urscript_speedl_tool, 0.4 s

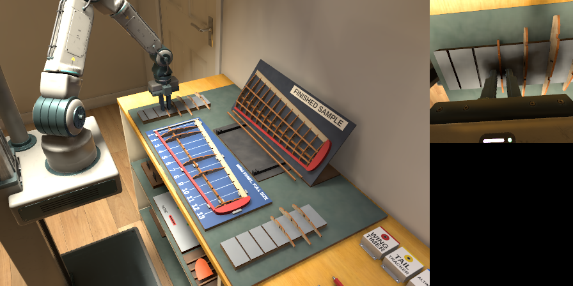R -189 756 1193, 1 100 -1, 88 0 47, 15. Base. Camera 801, 1 62 79, 100 -2 0

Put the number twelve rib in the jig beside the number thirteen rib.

speedl(in_tool([0.001, 0.000, 0.004, -0.02, 0.00, 0.00]), a=5)
rq_move(255)
set_base([0.000, 0.000, 0.000])
